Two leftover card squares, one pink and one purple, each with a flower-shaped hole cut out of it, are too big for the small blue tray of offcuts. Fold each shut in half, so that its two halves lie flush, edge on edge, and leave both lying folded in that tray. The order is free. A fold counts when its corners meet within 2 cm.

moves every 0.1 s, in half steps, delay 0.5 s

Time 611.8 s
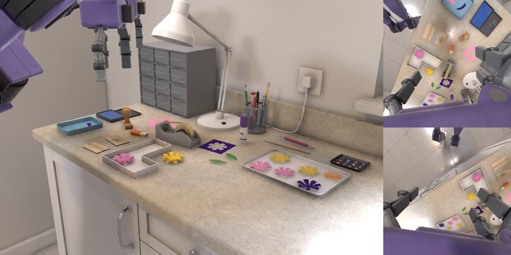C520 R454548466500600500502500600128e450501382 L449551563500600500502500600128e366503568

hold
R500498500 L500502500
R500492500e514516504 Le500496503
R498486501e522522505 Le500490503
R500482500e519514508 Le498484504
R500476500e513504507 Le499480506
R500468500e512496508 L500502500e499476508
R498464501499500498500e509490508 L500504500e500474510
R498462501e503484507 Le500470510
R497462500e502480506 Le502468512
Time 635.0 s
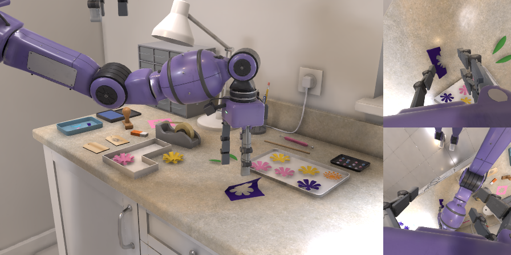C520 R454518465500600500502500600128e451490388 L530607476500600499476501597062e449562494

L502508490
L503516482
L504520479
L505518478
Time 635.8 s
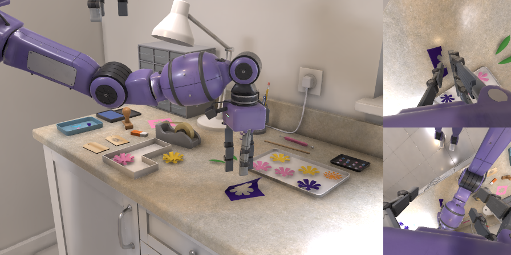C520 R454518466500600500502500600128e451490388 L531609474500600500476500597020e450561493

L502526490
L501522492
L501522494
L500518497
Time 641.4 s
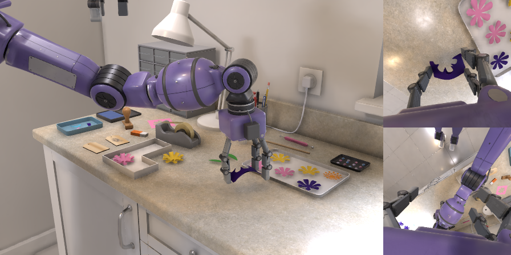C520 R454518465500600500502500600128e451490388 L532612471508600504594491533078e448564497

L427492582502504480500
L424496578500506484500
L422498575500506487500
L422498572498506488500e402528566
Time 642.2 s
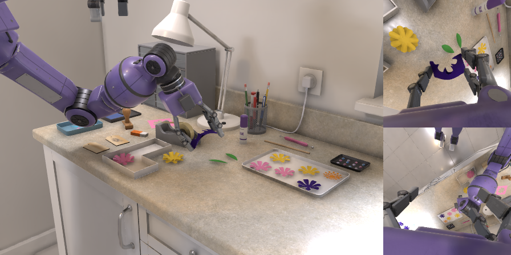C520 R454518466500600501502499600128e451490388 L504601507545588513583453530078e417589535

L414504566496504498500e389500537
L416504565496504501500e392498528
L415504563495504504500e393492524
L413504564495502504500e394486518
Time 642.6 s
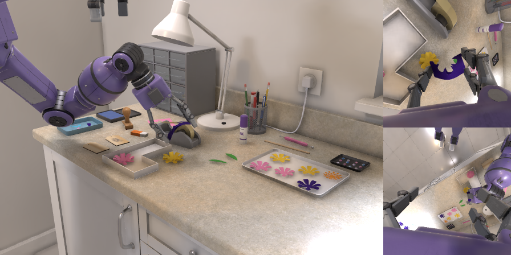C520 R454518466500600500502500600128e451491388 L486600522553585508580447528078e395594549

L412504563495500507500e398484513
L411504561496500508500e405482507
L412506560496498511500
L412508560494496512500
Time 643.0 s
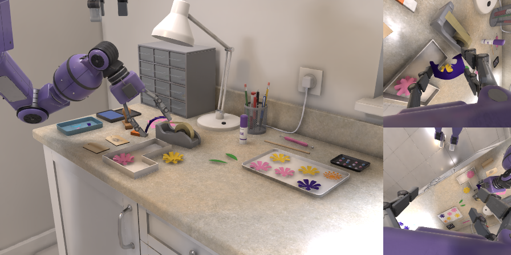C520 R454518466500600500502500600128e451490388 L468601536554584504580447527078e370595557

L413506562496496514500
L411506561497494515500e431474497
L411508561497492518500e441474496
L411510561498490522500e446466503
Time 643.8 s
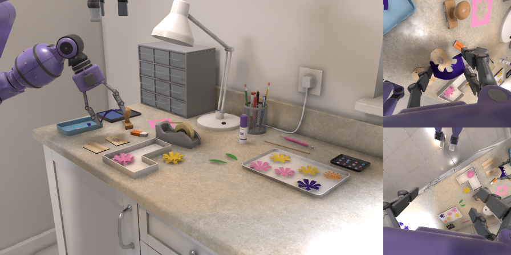C520 R454518466500600500502500600128e451491388 L428603563542591499586461533078e329585560

L447508542499478524500e484434528
L461508531498480520500e492444525
L473508524498482517500e501462520
L483508517500486513500
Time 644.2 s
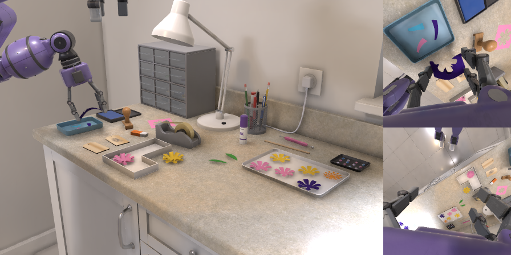C520 R454518466500600500502500600128e451491388 L411604574527596500588476542078e317574562

L490510513500488510500e506486511
L492512509501490507500e506482511
L495508507501494504500e503486507
hold
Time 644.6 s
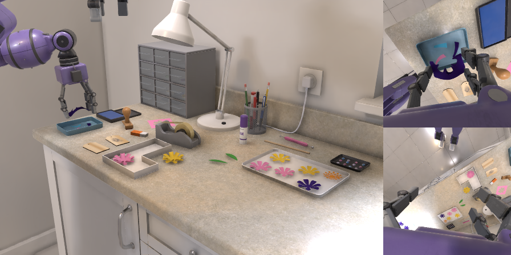C520 R454518466500600500502500600128e451490388 L399606584509600500582493557078e312560568

hold
L500500500500500500500
L500502500
L504512505500498500500
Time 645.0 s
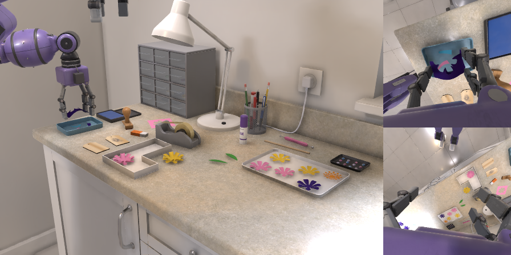C520 R454518466500600500502500600128e451491388 L396609587500600500576500565078e313556571

L509524511
L507534509
L502536503
L500530500
L499522498500500500521
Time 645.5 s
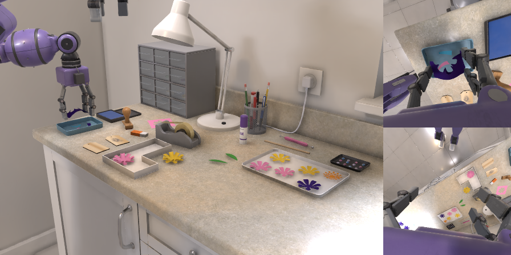C520 R454518466500600500502500600128e451490388 L396609587500600500576500565078e313555571

hold
hold
L501500502
hold
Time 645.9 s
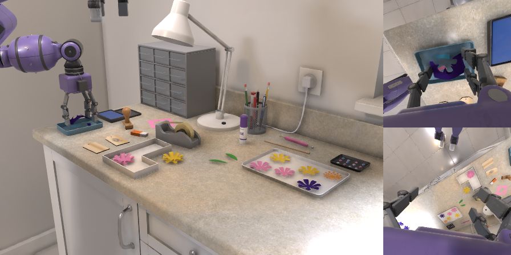C520 R454518466500600500502500600128e451490388 L397616589500600500575500566078e315557571

hold
hold
hold
hold
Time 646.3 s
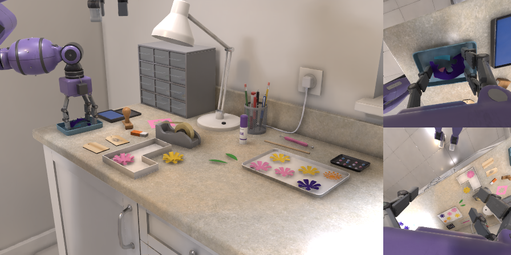C520 R454518466500600500502500600128e451490388 L397618589500600500575500566079e315558570

hold
L500486500500500500503
L501468502
L510454502502502499500
L522446505500506497500
L543442512500508497497
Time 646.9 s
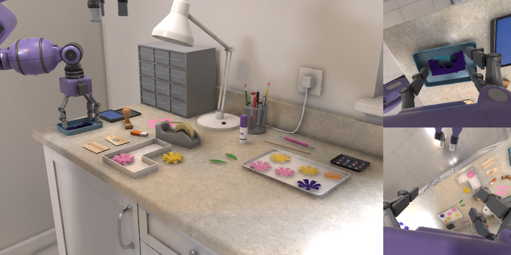C520 R454518466500600500502500600128e451490388 L397619589500600500575500566099e315558570

L562440517499512496500
L580444520499514496500
L590450523498514497500
L598458524499512498500
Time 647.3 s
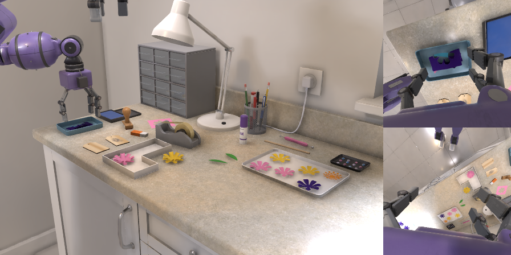C520 R454518465500600500502500600128e451490388 L398611589501600500576499565103e315556572

L603466523499512498500
L604476522499512498500
L606486517497512500500
L607500515497512500500
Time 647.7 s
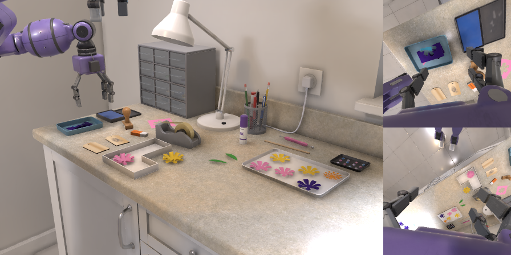C520 R454518466500600500502500600128e451490388 L413598593504600499582497558099e326551579

L607514515500512500500e607486502
L602532508500512500500
L595550501503514500500
L576570493504514499500
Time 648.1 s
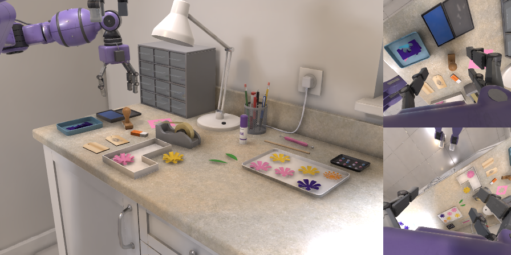C520 R454518466500600500502500600128e451490388 L435592598503600497587499550099e348543586

L556582486504514499500
L533580487506514498500
L519570492507512497500
L514550504504508499500
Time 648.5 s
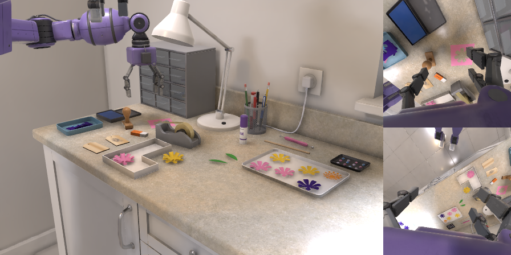C520 R454518466500600500502500600128e451491388 L457596601501600495591501542099e372539587

L514528514503504500500
L512512511
hold
hold
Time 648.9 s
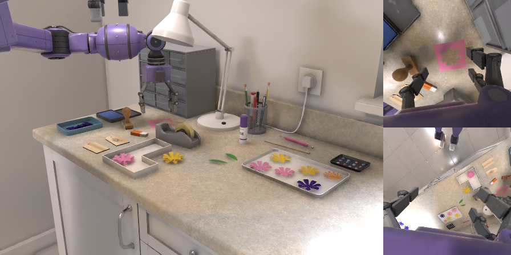C520 R454518466500600500502500600128e451491388 L468611599500600499595500532099e385548583

hold
L498502501
L498514501498502501500
L498528501
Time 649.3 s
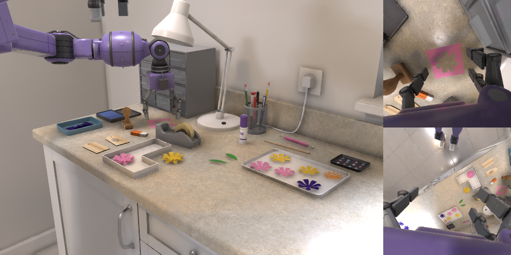C520 R454518466500600500502500600128e451491388 L471617601500600500596500529099e389551581

L498532501
L501526502
L500518500
L499514498
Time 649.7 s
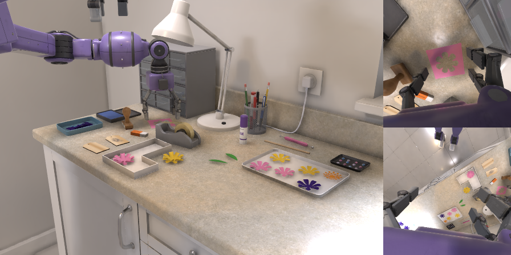C520 R454518466500600500502500600128e451491388 L470617601500600500596500529099e388551581

L499512498
L500510500500500500490
L500510500500500500490
L500508500500500500490
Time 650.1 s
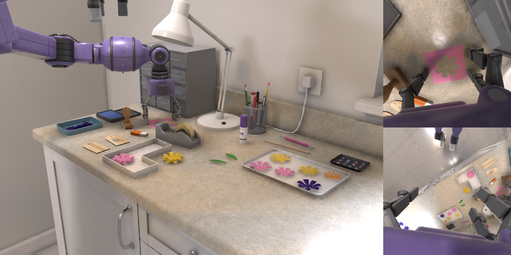C520 R454518465500600500502500600128e451491388 L470622602500600500596500529100e389554580

hold
L500508500
L500512500500500500490
L500510500
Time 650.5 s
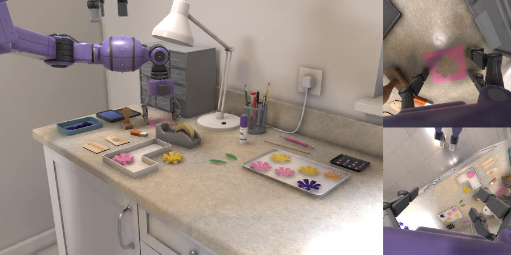C520 R454518465500600500502500600128e451491388 L470622602500600500596500529100e389554580

hold
L500510500
L500512500
L500510500500500500490
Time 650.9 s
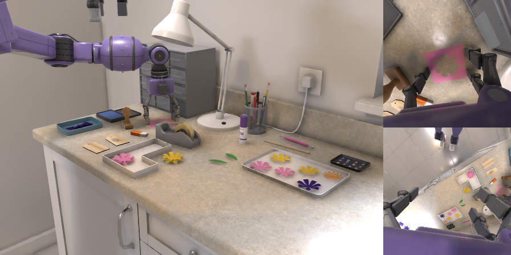C520 R454518465500600500502500600128e451491388 L470622602500600500596500529092e389554581

L500510500500500500490
L500512500500500500490
L500510500500500500490
L500512500500500500490
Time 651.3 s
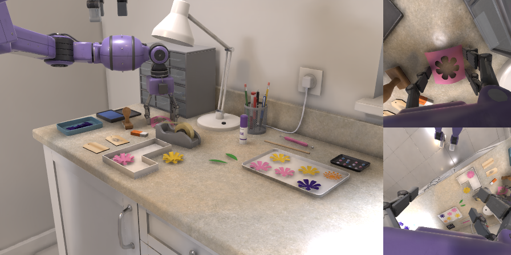C520 R453518465500600501502499600128e451491388 L470621601500600500596500529084e389554581

L500512500500500500490
L500512500500500500490
L500512500500500500490
L500510500500500500490
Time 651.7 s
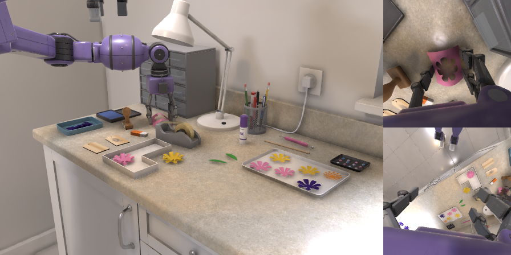C520 R453518465500600501502499600128e451491388 L470620601500600500596500529067e389553581

L500510500500502500490
L500510500500502500490
L500510500500500500490
L500510500500500500490
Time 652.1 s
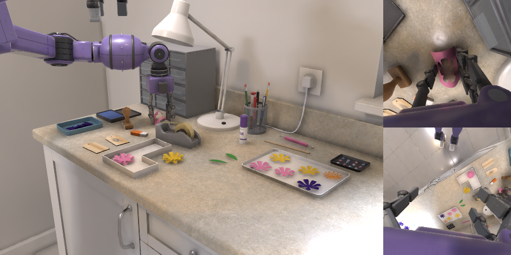C520 R453518465500600501502499600128e451491388 L470620601500600500596500529051e389553581

L500510500500500500490
L500510500500500500490
L500508500500500500490
L500508500500500500492
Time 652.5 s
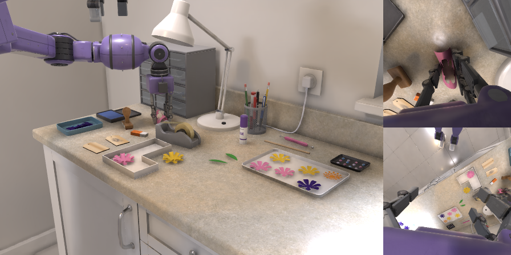C520 R454518465500600500502500600128e451491388 L470620601500600500596500528032e389553581

hold
L500506500
L500508500
hold
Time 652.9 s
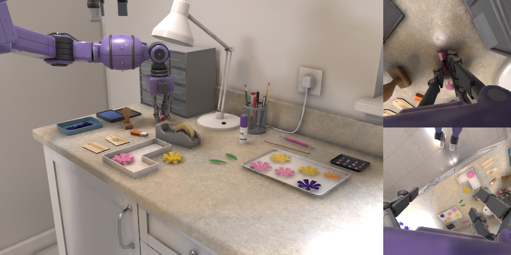C520 R454518465500600500502500600128e451491388 L470620601500600500596500528013e388553581

hold
hold
hold
L500510500
hold
L500508500
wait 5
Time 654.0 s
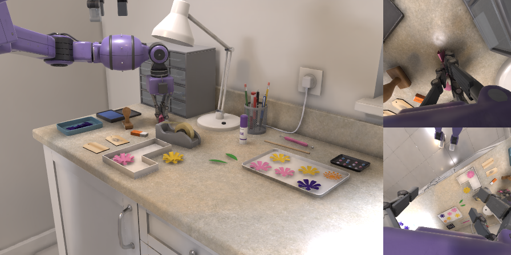C520 R454518465500600500502500600128e451491388 L470621601500600500596500528005e389553581

hold
hold
L500510500
hold
L500508500
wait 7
L500510500
hold
L500508500
hold
hold
hold
hold
hold
L497494493496494501500
L492482486491488502500
L489472483488484502500
L486472483486480501500
L485474481483476501500
L486478483478474502500
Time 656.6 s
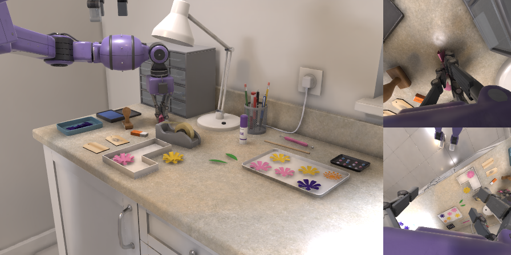C520 R454518465500600500502500600128e451491388 L470621601500600500596500528005e388553581

L489484486477472500500
L488488489477470500500
L490490490477470500500
L492492493477470500500
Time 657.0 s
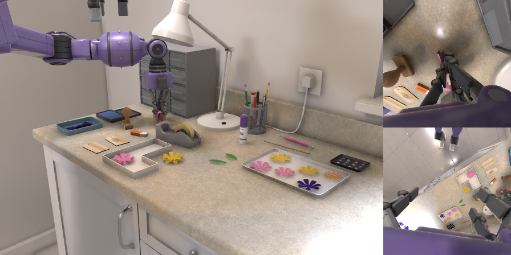C520 R454518465500600500502500600128e451490388 L468616598500600492592503539005e386552582

L494498492478470502500
L495498494478470502500
L495498494478470502500
L495498497477470503500
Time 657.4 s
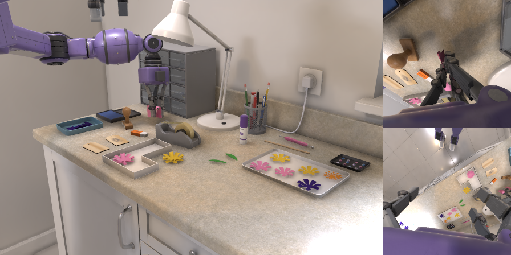C520 R454518466500600500502500600128e451491388 L465612595503597476582511557005e383553583

L495502497477470503500
L498502497477470503500
L499500496475472504500
L499500496477472506500
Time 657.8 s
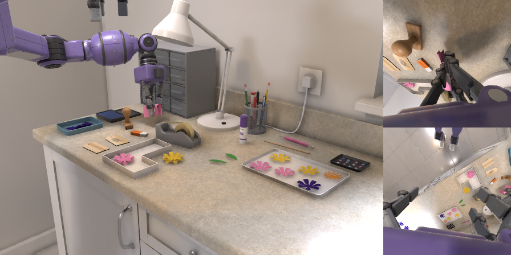C520 R454518466500600500502500600128e451491388 L464611593510592462567522571005e380555582

L500502497477472506500
L500502500477472506500
L502502499475474507500
L503500500475474507500
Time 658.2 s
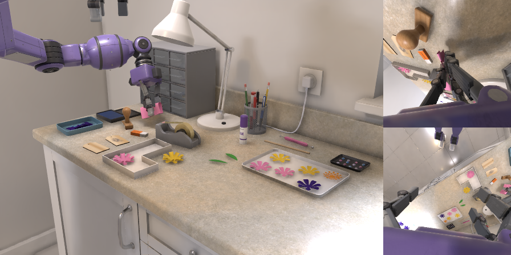C520 R454518466500600500502500600128e451491388 L463610592519584450548537579005e378559582

L504502502475474507500
L504502502472474507500
L507500505472476507500
L507502505472476507500
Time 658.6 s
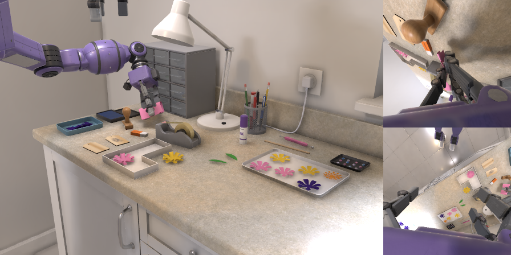C520 R454518465500600500502500600128e451491388 L463610592528575440529553579005e377562580

L509502505472476507500
L509504505472476507500
L511502507472476507500
L510504510474478506500
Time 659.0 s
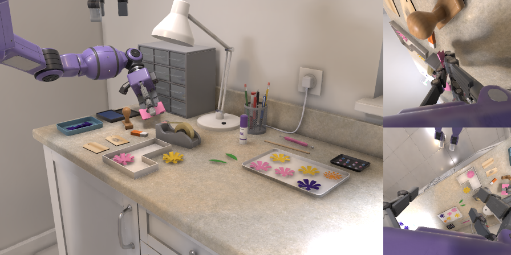C520 R454518465500600500502500600128e451491388 L464611592537563432511570571005e378565579

L512502511475480504500
L510504510475480504500
L509504508478484505500
L509504508483488504500
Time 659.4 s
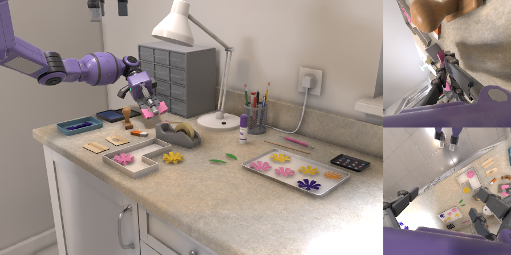C520 R454518466500600500502500600128e451491388 L465611593547550427496583555005e380568577

L509504508487490503500
L505508506490492503540
L502504503494496502540
L500502500498498501540
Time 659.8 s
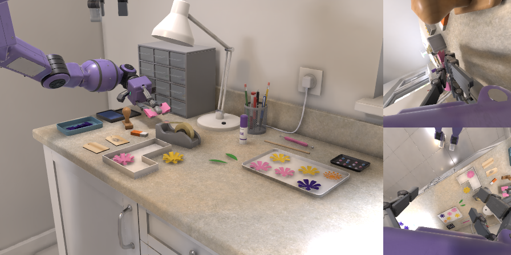C520 R454518466500600500502500600128e451491388 L468612596557538427485592536005e383570575

L500500500500500500540
L500500500502500499540
L500500500502500499540
L500502500500500500526
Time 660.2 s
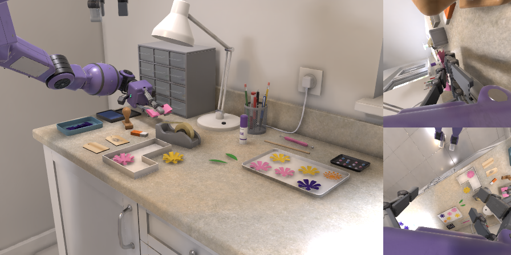C520 R454518466500600500502500600128e451491388 L469613597562531428480595524005e387570574

L500500500
L500500500502500503500
L503500498512500511500
L506498495522500518500
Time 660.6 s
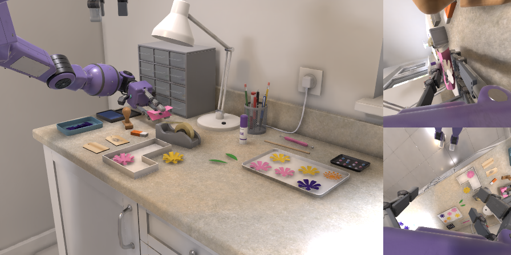C520 R454518466500600500502500600128e451491388 L469613597562530428480595523037e387570574

L507500492527500522500
L507502489529500523500e458482518
L507502489529500523500
L507502492527500524500
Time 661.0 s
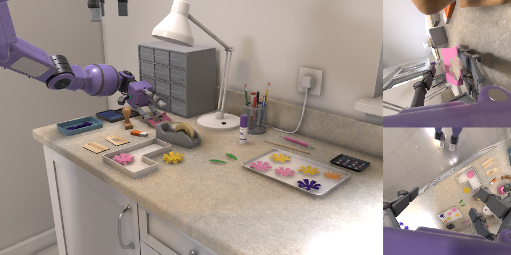C520 R454518466500600500502500600128e451491388 L469613597562531428479595524062e386570574

L507506492527500524500
L506504495527500522500
L498502501523500520500
L492496509518500516500
